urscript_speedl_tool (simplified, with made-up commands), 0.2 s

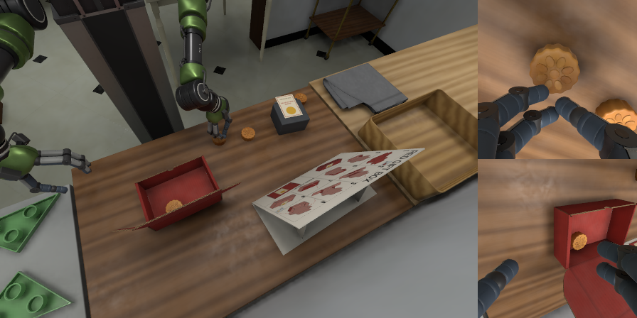R -413 523 215, 50 86 5, 74 -46 49, 77, tips 0 -48 145, 12 47 146, -12 46 147. L -39 675 469, 12 99 -11, 68 0 73, 0, tips 0 7 145, 12 -17 147, -12 -5 147. Base. Camera 736, 3 88 47, 100 -3 0

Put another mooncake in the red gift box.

right: speedl(in_tool([0.000, 0.000, 0.000, 0.00, 0.00, 0.00]), a=5)
right: rq_move(99)
right: set_thumb([0.000, 0.000, 0.000])
right: set_index([0.000, 0.000, 0.000])
right: set_middle([0.000, 0.000, 0.000])
left: speedl(in_tool([0.007, 0.003, -0.008, 0.00, 0.00, 0.00]), a=5)
left: rq_move(255)
left: set_thumb([0.000, 0.000, 0.000])
left: set_index([0.000, 0.014, 0.000])
left: set_middle([0.000, 0.000, 0.000])
set_base([0.000, 0.000, 0.00])
